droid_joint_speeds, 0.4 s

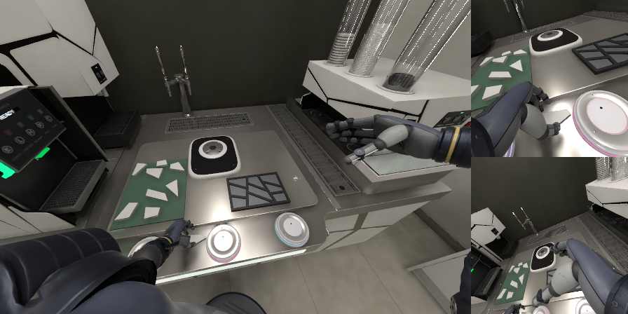R joints 47 29 -10 120 -99 84 -114, 468 -73 1383, -23 85 -47, 97 25 -2, 96, tips 15 -12 123, 21 106 124, 4 106 125, -13 107 122, -28 104 102. L joints -54 29 1 137 -10 -45 80, 276 278 950, 25 -32 -91, -79 -61 0, 28, tips 15 -17 124, 15 -76 125, 6 -43 74, -10 -41 66, -21 -39 60. Torso joints 879. Camera 126 32 1595, 67 28 -69, 39 -92 0

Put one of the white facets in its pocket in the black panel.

[0.00, 0.00, 0.00, 0.00, 0.00, 0.00, 0.00, 0.00, 0.000, 0.000, 0.000, 0.000, 0.000, 0.000, 0.000, 0.000, 0.000, 0.000, 0.000, 0.000, 0.000, 0.000, 0.000, 0.03, -0.09, -0.04, -0.10, -0.08, 0.06, 0.00, 0.71, 0.000, 0.000, 0.000, 0.000, 0.000, 0.000, 0.000, 0.000, 0.000, 0.000, 0.000, 0.000, 0.000, 0.000, 0.000, 0.000]
